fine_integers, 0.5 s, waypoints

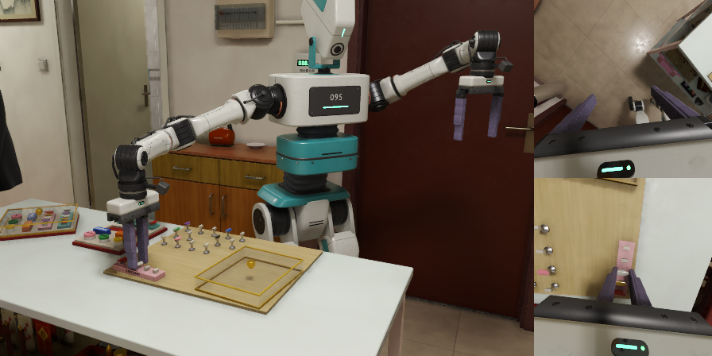R 365 -716 42, 0 0 -100, 56 -83 0, 26. L 520 236 313, 0 0 -100, 0 -100 0, 128. Base. Camera 1497 -923 538, -87 43 -25, 44 90 0
36505,-71596,4200,30041,9160,70,2590,52041,23555,31278,31410,-6,22,12800,0,0,0

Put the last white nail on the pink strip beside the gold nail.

36489,-71549,3801,29997,9323,67,4114,52167,23413,31266,31422,1,10,12800,-4,-1,0
